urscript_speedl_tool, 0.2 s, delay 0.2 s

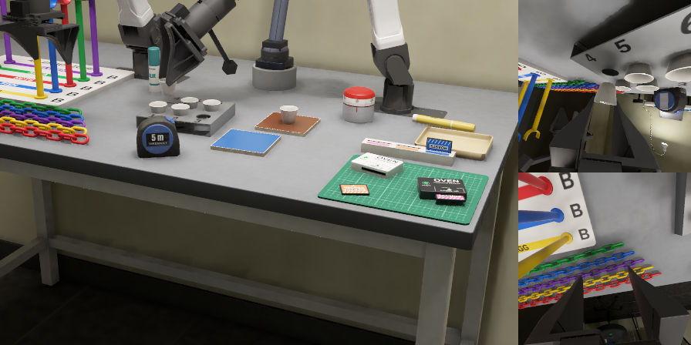R -393 363 1465, -2 100 -5, 91 0 -41, 75. L -172 404 1468, -70 61 -36, 46 0 -89, 34. Camera 483, 1 38 93, 100 -2 0

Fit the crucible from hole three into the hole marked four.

speedl(in_tool([0.000, 0.000, 0.000, 0.00, 0.00, 0.00]), a=5) # right
rq_move(0) # right
speedl(in_tool([0.037, 0.000, 0.031, 0.01, -0.02, 0.00]), a=5) # left
rq_move(144) # left
